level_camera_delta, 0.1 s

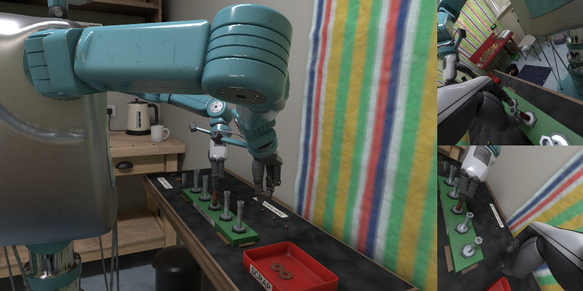R 121 276 738, 1 100 0, 57 0 82, 13, tips 15 27 125, 15 67 126, 7 43 74. L 3 308 915, -1 100 0, -9 0 100, 12, tips 15 -27 124, 16 -66 125, 6 -43 73. Base. Camera 422, 1 21 98, 100 -4 0

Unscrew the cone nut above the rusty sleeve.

R500500500500500500501t500500500i500500500m500500500 L499500499499555500499t500500500i500500500m500500500 B500500500
